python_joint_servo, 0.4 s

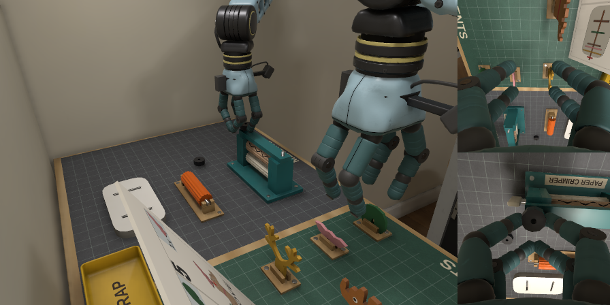R joints 70 51 -98 107 70 -72 -53, 421 -194 107, 0 0 -100, -40 92 0, 20, tips 19 -18 130, 19 18 131, -19 6 127, -19 -4 126. L joints 33 60 -49 132 -116 98 80, 344 213 194, -1 0 -100, 94 33 0, 40, tips 19 28 131, 19 -28 131, -19 -28 131, -19 28 131. Torso joints 815. Base. Camera 534 510 411, -11 -88 -46, -99 14 -3
right.servo_j([1.214, 0.884, -1.702, 1.863, 1.221, -1.252, -0.928])
right.gripper.move(0.020)
right.move_thumb(0.019, -0.018, 0.130)
right.move_index(0.019, 0.018, 0.131)
right.move_middle(-0.019, 0.006, 0.127)
right.move_ring(-0.019, -0.004, 0.126)
left.servo_j([0.581, 1.053, -0.852, 2.310, -2.018, 1.716, 1.395])
left.gripper.move(0.040)
left.move_thumb(0.019, 0.028, 0.131)
left.move_index(0.019, -0.028, 0.131)
left.move_middle(-0.019, -0.028, 0.131)
left.move_ring(-0.019, 0.028, 0.131)
torso.move(0.815)
base.move(0.000, 0.000, 0.000)

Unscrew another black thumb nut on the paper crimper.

right.servo_j([1.297, 0.873, -1.818, 1.925, 1.229, -1.212, -1.981])
right.gripper.move(0.004)
right.move_thumb(0.018, 0.002, 0.122)
right.move_index(0.019, -0.013, 0.115)
right.move_middle(-0.019, -0.011, 0.117)
right.move_ring(-0.019, 0.013, 0.116)
left.servo_j([0.580, 1.053, -0.853, 2.310, -2.020, 1.715, 1.395])
